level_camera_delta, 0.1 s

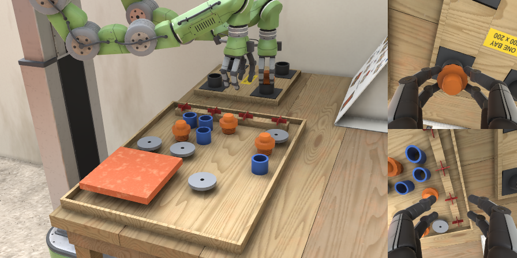R 115 561 1412, 0 100 -1, 60 0 80, 61, tips 19 -38 147, 18 38 147, -18 38 147, -18 -38 147. L 233 635 1616, 0 100 0, 16 0 99, 41, tips 19 28 146, 18 -29 146, -18 -29 146, -18 29 146. Base. Camera 1515, -2 46 89, 100 5 0

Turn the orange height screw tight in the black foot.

R500500500500500500501i500501500m500500500r500500500 L501502500501560499485t500491498i500514497m500513496r500486497 B500500500
